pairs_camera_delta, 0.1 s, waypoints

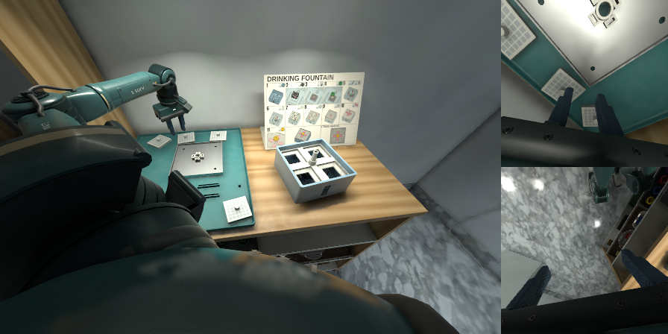R 396 178 53, 0 70 71, -73 -49 48, 110. L -299 -153 687, -10 63 77, -68 52 -51, 35. Base. Head 43 46. Camera 483, 0 -70 -71

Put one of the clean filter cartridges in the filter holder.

R: position x=+0 y=+0 z=+0 | L: position x=-52 y=-9 z=+20 rotation rx=-1.4 ry=+1.0 rz=-1.0 | base forward=+0 left=+0 turn_left=+0.0 | head pan=-0.3 tilt=-0.1
